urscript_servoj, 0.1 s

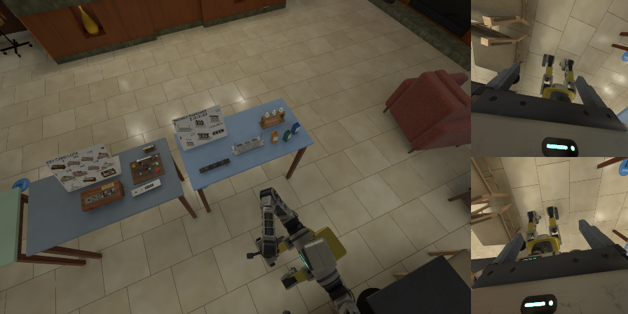R joints 159 32 -113 91 -33 107 -123, 310 -143 423, 0 0 -100, 0 -100 0, 110. L joints 158 34 -123 90 142 -103 46, 359 184 395, 0 0 -100, 0 -100 0, 110. Torso joints 395. Base. Camera 482 -121 1642, -23 -43 -87, -87 49 -1
servoj([2.7734, 0.5511, -1.9665, 1.5928, -0.5766, 1.8696, -2.1548]) # right
rq_move(0) # right
servoj([2.7510, 0.5905, -2.1391, 1.5676, 2.4793, -1.8039, 0.8009]) # left
rq_move(0) # left
set_torso([0.395])
set_base([0.000, 0.000, 0.0000])

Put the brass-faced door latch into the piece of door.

servoj([2.7705, 0.5508, -1.9677, 1.5903, -0.5780, 1.8698, -2.1573]) # right
servoj([2.7478, 0.5878, -2.1395, 1.5639, 2.4789, -1.8037, 0.7993]) # left
set_base([0.033, -0.001, -0.0315])
